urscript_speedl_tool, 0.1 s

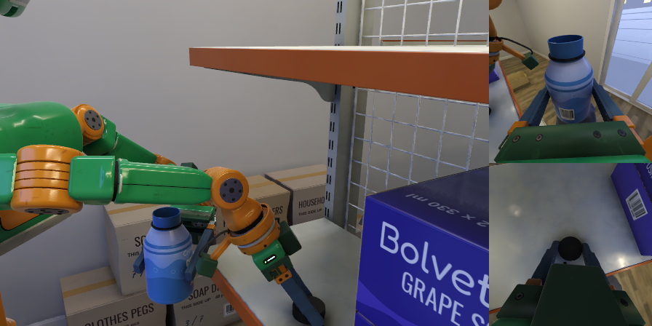R 94 370 493, 54 84 7, 12 1 -99, 47. L -121 323 522, -21 23 -95, -98 -2 22, 71. Camera 385, 0 29 96, 100 0 0

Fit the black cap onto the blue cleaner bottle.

speedl(in_tool([0.015, -0.002, -0.031, 0.00, 0.00, 0.00]), a=5) # right
rq_move(138) # right
speedl(in_tool([0.000, 0.000, 0.000, 0.00, 0.00, 0.00]), a=5) # left
rq_move(61) # left
